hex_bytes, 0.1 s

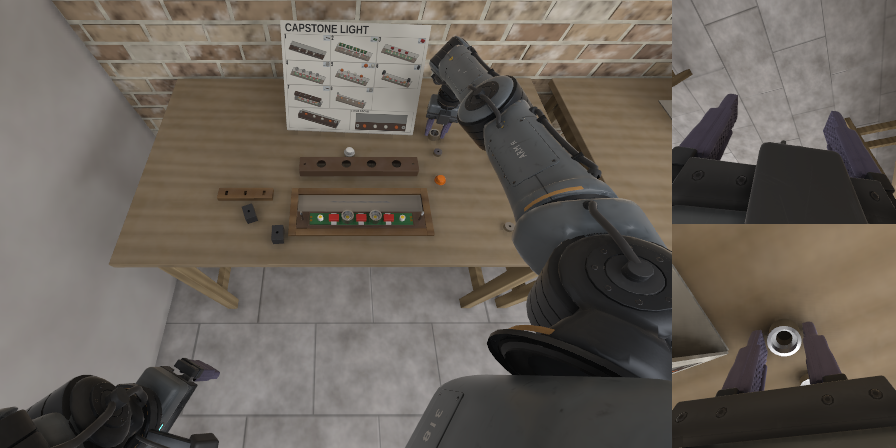R 323 703 695, 2 100 5, 97 0 -25, 39. L -216 491 -47, 0 100 0, 45 0 89, 94. Base. Head -52 63. Camera 1568, 0 89 45, 100 0 0

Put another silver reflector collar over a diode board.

800800800800800800FE4800800800800800800000800800800800800
